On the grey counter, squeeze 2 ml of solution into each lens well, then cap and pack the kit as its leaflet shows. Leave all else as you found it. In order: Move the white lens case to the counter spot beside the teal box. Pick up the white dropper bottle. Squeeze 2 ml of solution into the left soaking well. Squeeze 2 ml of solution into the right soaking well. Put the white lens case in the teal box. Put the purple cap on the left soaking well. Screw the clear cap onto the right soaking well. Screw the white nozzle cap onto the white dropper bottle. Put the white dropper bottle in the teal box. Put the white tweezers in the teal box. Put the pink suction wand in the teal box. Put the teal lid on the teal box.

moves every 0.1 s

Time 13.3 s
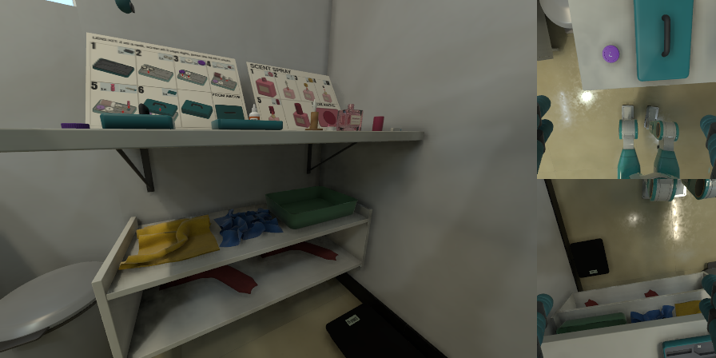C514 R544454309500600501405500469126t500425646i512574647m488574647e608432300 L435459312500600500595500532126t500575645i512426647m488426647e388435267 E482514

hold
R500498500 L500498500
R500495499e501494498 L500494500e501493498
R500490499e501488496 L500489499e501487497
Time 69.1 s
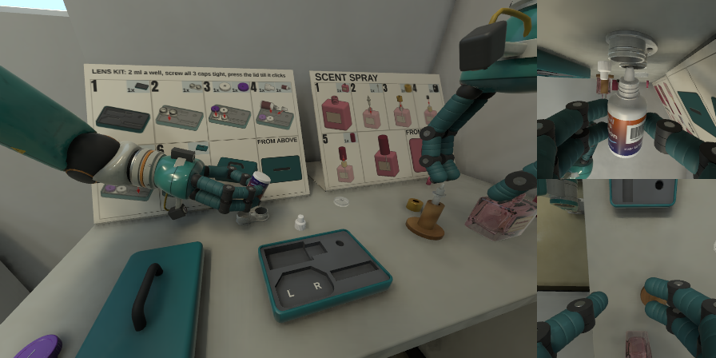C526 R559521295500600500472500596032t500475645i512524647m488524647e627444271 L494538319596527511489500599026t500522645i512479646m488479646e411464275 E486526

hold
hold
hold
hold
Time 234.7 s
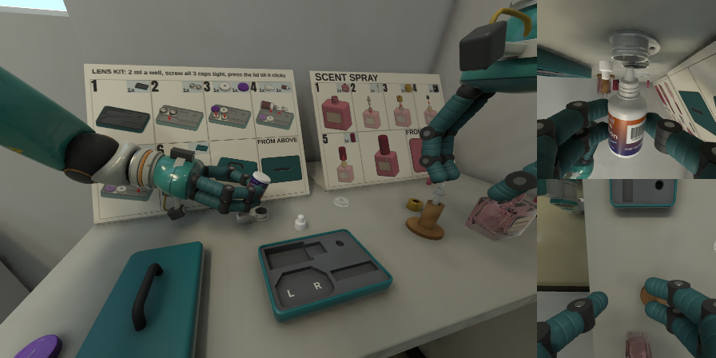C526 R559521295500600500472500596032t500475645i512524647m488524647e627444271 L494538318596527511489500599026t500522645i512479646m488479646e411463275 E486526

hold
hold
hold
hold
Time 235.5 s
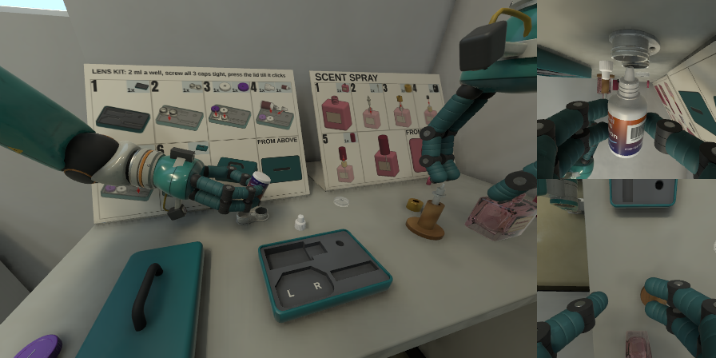C526 R559521295500600500472500596032t500475645i512524647m488524647e627444271 L494538318596527511489500599026t500522645i512479646m488479646e411463275 E486526

hold
hold
hold
hold
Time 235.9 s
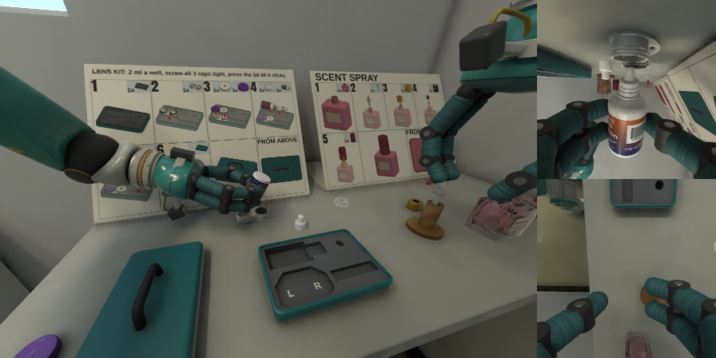C526 R559521295500600500472500596032t500475645i512524647m488524647e627444271 L494538318596527511489500599026t500522645i512479646m488479646e411463275 E486526

hold
hold
hold
hold
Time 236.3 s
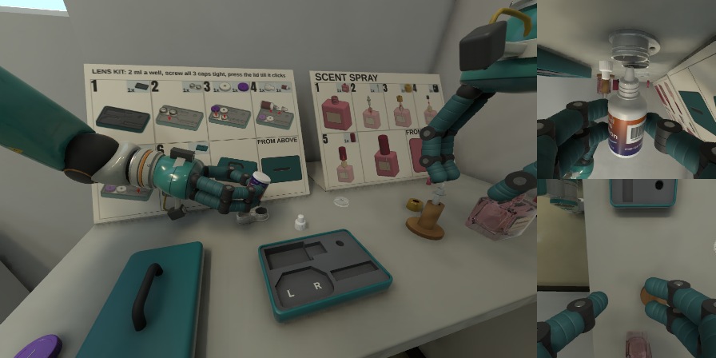C526 R559521295500600500472500596032t500475645i512524647m488524647e627444271 L494538318596527511489500599026t500522645i512479646m488479646e411463275 E486526

hold
hold
hold
hold
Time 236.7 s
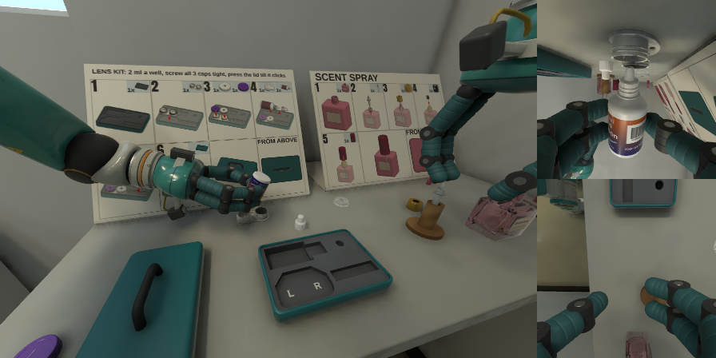C526 R559521295500600500472500596032t500475645i512524647m488524647e627444271 L494538318596527511489500599026t500522645i512479646m488479646e411463275 E486526

hold
hold
hold
hold
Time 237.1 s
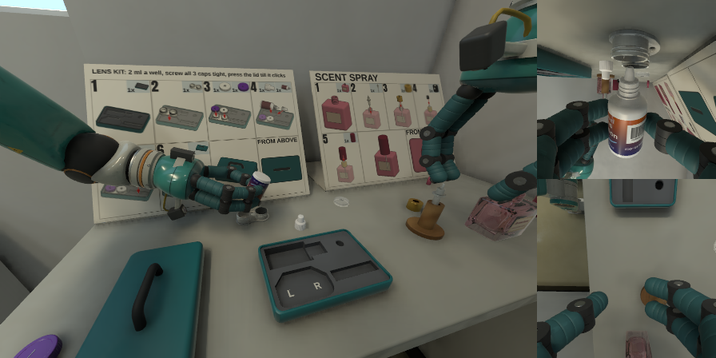C526 R559521295500600500472500596032t500475645i512524647m488524647e627444271 L494538318596527511489500599026t500522645i512479646m488479646e411463275 E486526

hold
hold
hold
hold
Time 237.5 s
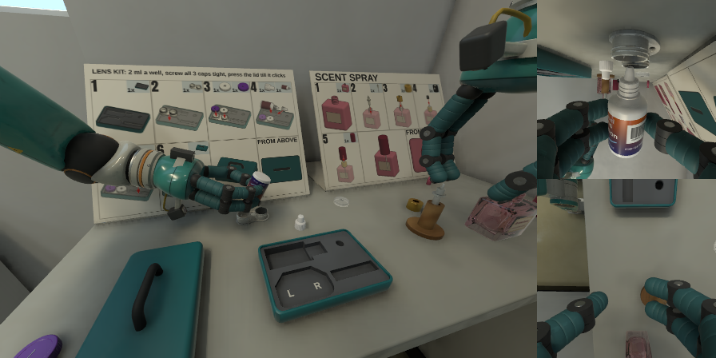C526 R559521295500600500472500596032t500475645i512524647m488524647e627444271 L494538318596527511489500599026t500522645i512479646m488479646e411463275 E486526

hold
hold
hold
hold
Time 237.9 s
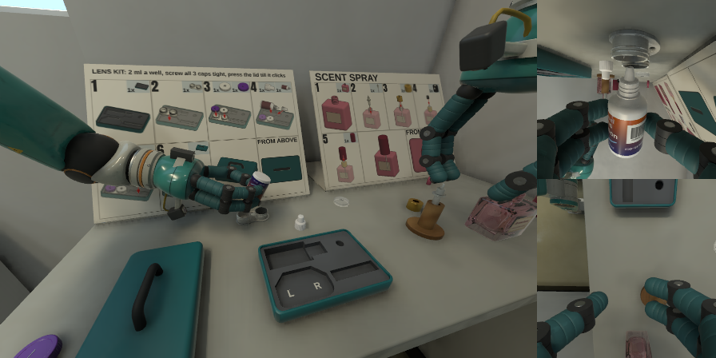C526 R559521295500600500472500596032t500475645i512524647m488524647e627444271 L494538318596527511489500599026t500522645i512479646m488479646e411463275 E486526

hold
hold
hold
hold
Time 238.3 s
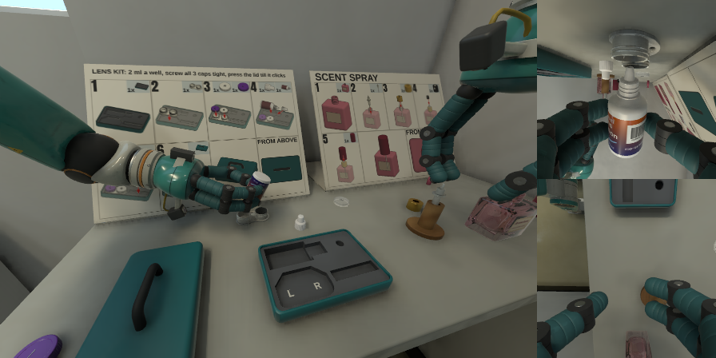C526 R559521295500600500472500596032t500475645i512524647m488524647e627444271 L494538318596527511489500599026t500522645i512479646m488479646e411463275 E486526

hold
hold
hold
hold
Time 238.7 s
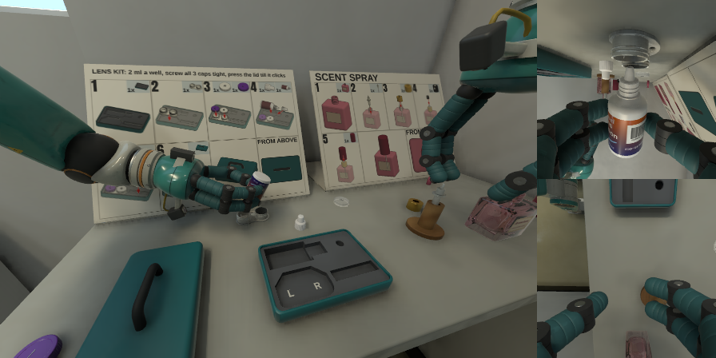C526 R559521295500600500472500596032t500475645i512524647m488524647e627444271 L494538318596527511489500599026t500522645i512479646m488479646e411463275 E486526

hold
hold
hold
hold
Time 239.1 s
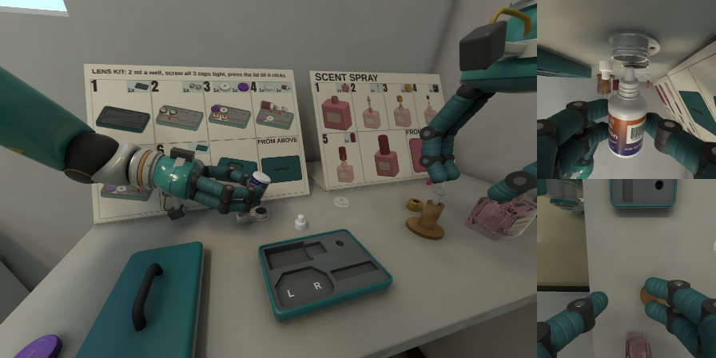C526 R559521295500600500472500596032t500475645i512524647m488524647e627444271 L494538318596527511489500599026t500522645i512479646m488479646e411463275 E486526

hold
hold
hold
hold
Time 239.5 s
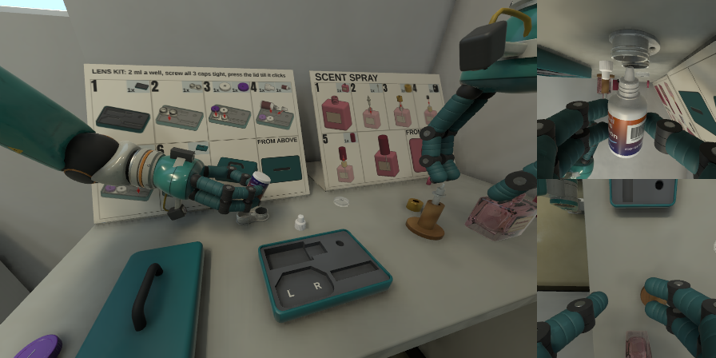C526 R559521295500600500472500596032t500475645i512524647m488524647e627444271 L494538318596527511489500599026t500522645i512479646m488479646e411463275 E486526

hold
hold
hold
hold
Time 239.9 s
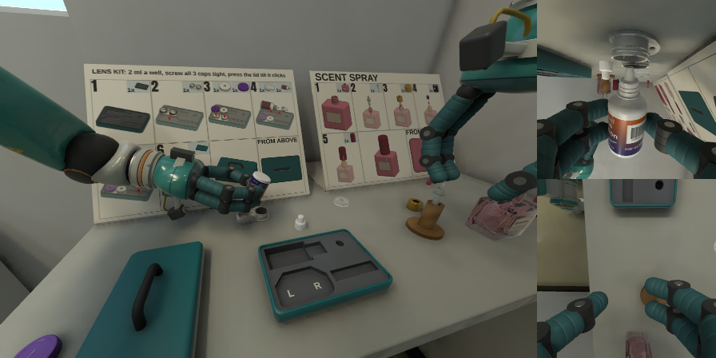C526 R559521295500600500472500596032t500475645i512524647m488524647e627444271 L494538318596527511489500599026t500522645i512479646m488479646e411463275 E486526

hold
hold
hold
hold
